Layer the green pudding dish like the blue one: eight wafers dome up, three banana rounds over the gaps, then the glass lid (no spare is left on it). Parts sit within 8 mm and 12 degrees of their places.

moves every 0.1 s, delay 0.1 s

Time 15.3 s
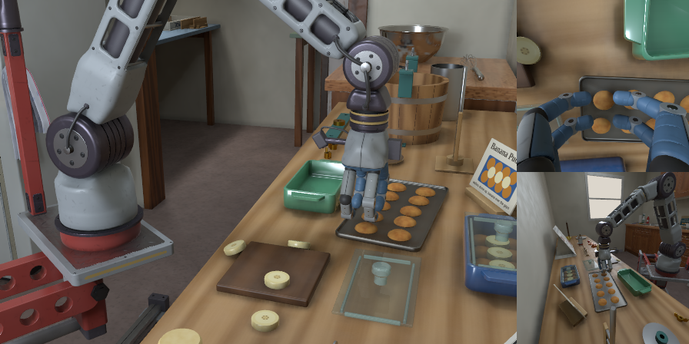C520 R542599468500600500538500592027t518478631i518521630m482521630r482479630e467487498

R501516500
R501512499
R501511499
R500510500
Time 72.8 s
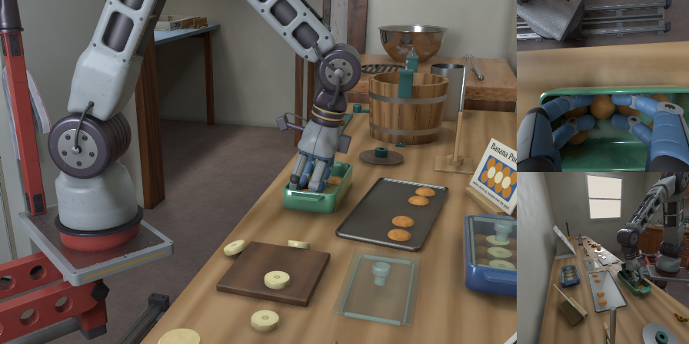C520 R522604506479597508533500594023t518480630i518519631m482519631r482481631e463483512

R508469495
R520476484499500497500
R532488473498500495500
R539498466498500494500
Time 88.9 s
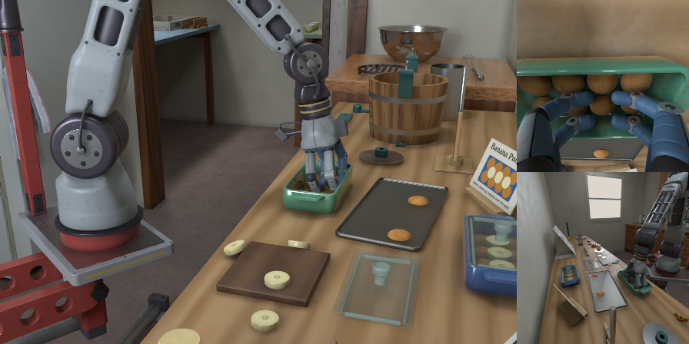C520 R535605512521597493533500594023t519480630i518519630m482519631r482481631e453479517

R499477500502500505500
R500474500503500509500
R499471500504500512500
R499471501504499512500
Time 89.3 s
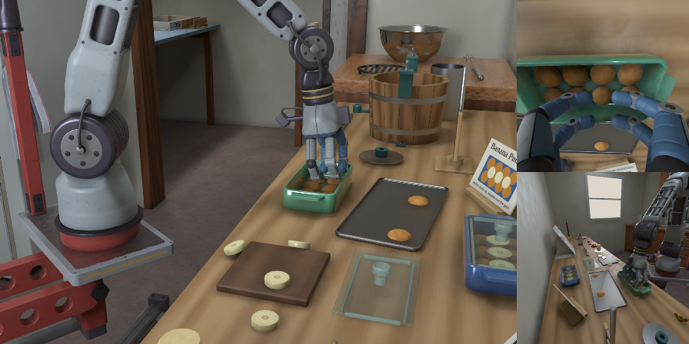C520 R534597512515599495533500594023t519480630i518519630m482520631r482481631e449478517

R499476501504500510500
R499483500503500508500
R499491500
hold
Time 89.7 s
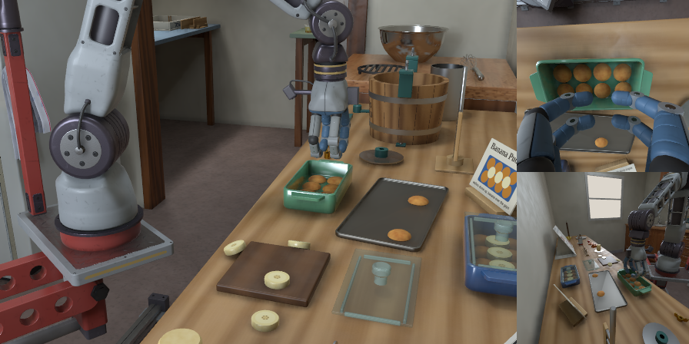C520 R533587513501600500533500594023t519480630i518519630m482520631r482481631e450478516

hold
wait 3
Rt500498502i500502502m500502502r500498502
Rt500487511i500514511m500513511r500486511
Rt500468517i500533517m500533517r500467517
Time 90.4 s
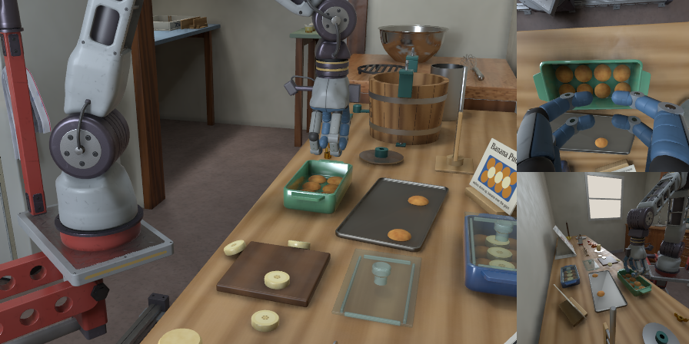C520 R533586513500600500533500595025t519479632i518520632m482521632r482480632e450478516

Rt500456514i500542514m500542514r500458514
Rt500464506i500536506m500537506r500463506
Rt500476499i500525499m500525499r500475499
hold
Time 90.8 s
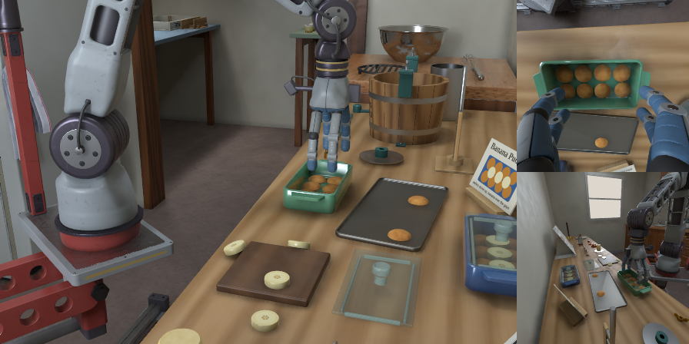C520 R533586513500600500533500595115t519434648i518565648m482566648r482434649e450478516

hold
hold
R497500490t500508500i500496500m500497500r500503500
R494501478t500512500i500493500m500493500r500507500
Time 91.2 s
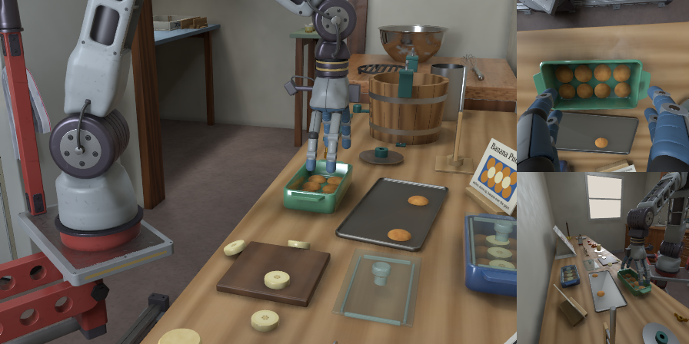C520 R533586513500600500533500595126t519426647i518573647m482573647r482427647e450478516

R490501465t500512500i500490500m500490500r500509500
R487501457t500508500i500490500m500490500r500510500
R484501450t500506500i500489500m500490500r500510500
R483502447t500504500i500489500m500490500r500510500
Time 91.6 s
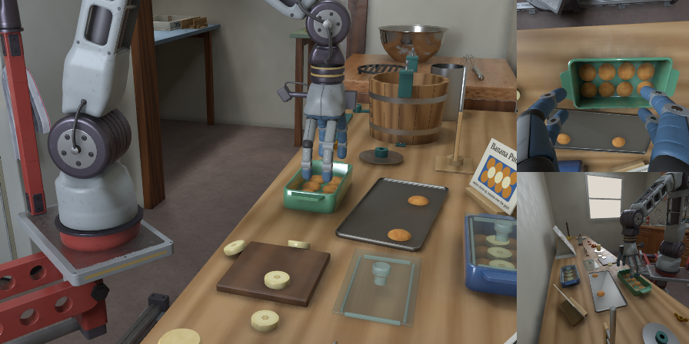C520 R529587498500600501533499595105t519441647i518561647m482562647r482438647e448477513

R483502445499500500500t500504500i500489500m500489500r500510500
R482501445t500505500i500489500m500489500r500510500
R482501445t500506500i500489500m500489500r500510500
R483501446t500507500i500489500m500489500r500510500
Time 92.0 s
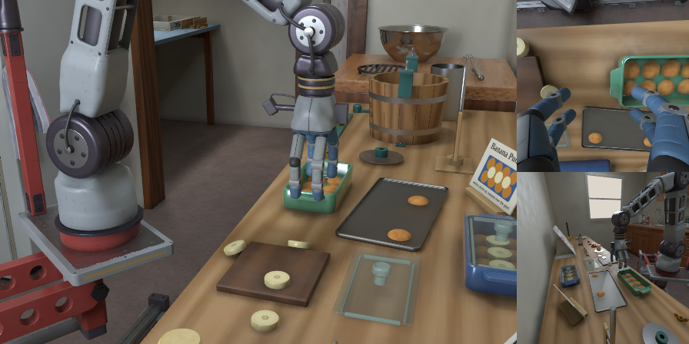C520 R522587476500600501533499595085t519447647i518548647m482549647r482450647e446477507

R483502446t500508500i500489500m500489500r500511500
R483501446t500508500i500488500m500489500r500511500
R483502445t500508500i500488500m500489500r500511500
R483502446t500508500i500488500m500488500r500511500
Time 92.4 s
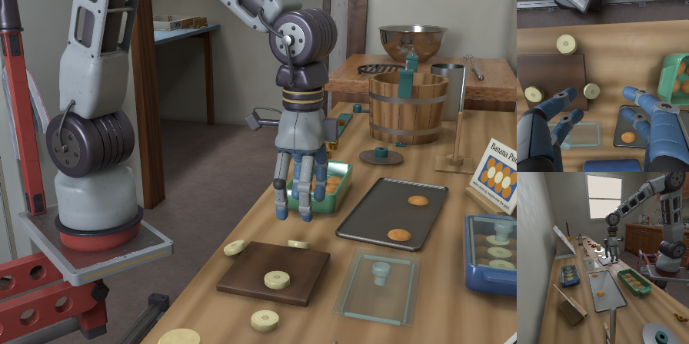C520 R515588455500600501533499595062t519456647i518534647m482536647r482463647e446478501

R483501446t500509500i500494500m500488500r500512500
R483501447t500510499i500494499m500494499r500506499
R484502451499500501500t500511499m500495499r500506499
R486505458t500511500i500496500
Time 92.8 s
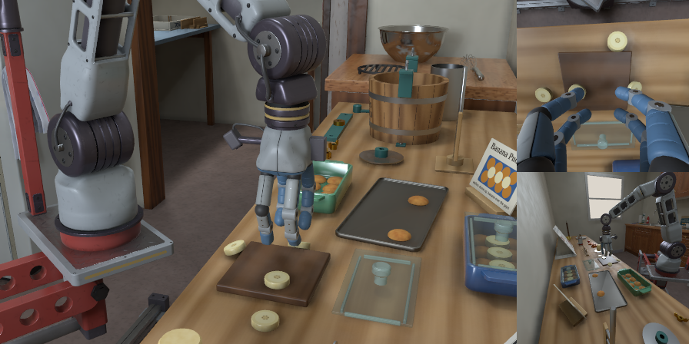C520 R508589433500600501533499595042t519468647i518525647m482524647r482474647e447481491

R492510473t500503500i500494499m500493499r500508499
R497514488t500512496i500478493m500479493r500522493
R500511498t500502500i500501500m500501500r500500501
Rt500505499i500497499m500497499r500503499
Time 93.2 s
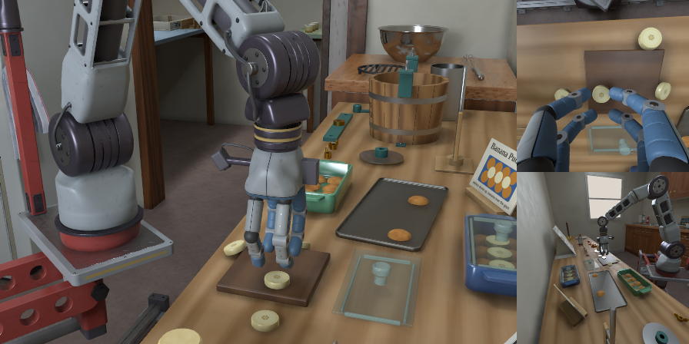C520 R505593424500600501533500595017t519479645i518512643m482512643r482488644e449483484

R500500500t500497502i500511503m500511503r500489503
Rm500507502
Ri500506502
hold
